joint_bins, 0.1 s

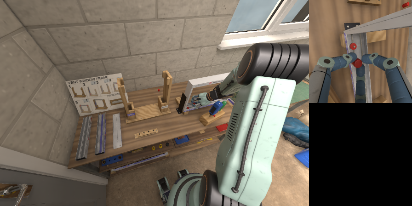R joints 42 32 107 -115 -38 120, 458 -274 900, 49 20 -85, 74 -61 28, 14, tips 0 -17 146, 9 6 144, -15 9 146. Torso joints 263. Base. Camera 47 186 1509, 63 -21 -75, -31 -95 0

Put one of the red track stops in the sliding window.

124 131 128 135 133 123 1 128 128 128 128 128 128 128 128 128 128 128 128 128
